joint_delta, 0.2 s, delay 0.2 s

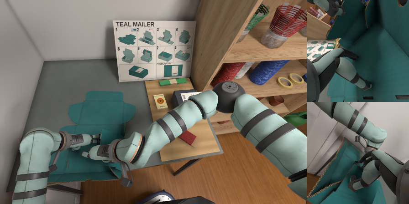R joints 83 24 -89 104 47 -55 81, 400 135 99, 11 15 -98, 56 81 18, 30, tips 13 11 91, 13 69 91, 5 37 62. L joints 33 25 -13 81 96 -101 -42, 499 169 13, 14 -2 -99, 1 100 -2, 81, tips 14 8 102, 18 -83 106, 4 -89 106. Torso joints 296. Base. Camera 230 78 654, 47 -32 -82, -43 -90 11

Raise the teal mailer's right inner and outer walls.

R533638498669555471516501t500499500i499500500m500500500 L497497499492490505491486t503498500i502506501m499500500 B500500500
